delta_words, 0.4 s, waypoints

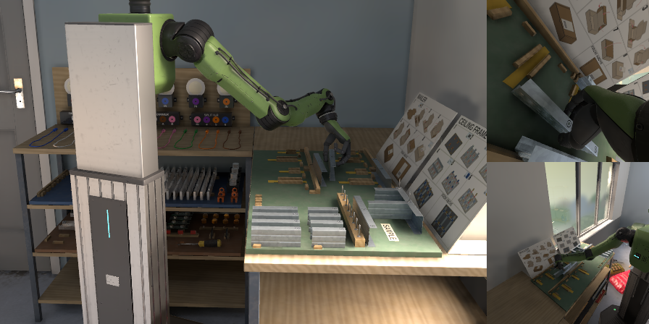R 319 523 1826, -32 88 -35, 94 25 -23, 30, tips 15 24 125, 24 70 125, 6 69 125, -10 41 66. Base. Camera 579, 0 28 96, 100 0 0

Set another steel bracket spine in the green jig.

R left 2 down 1 away 1 tipaway 0 close 13t500507500i500493500m500493500r500500500 B500500500
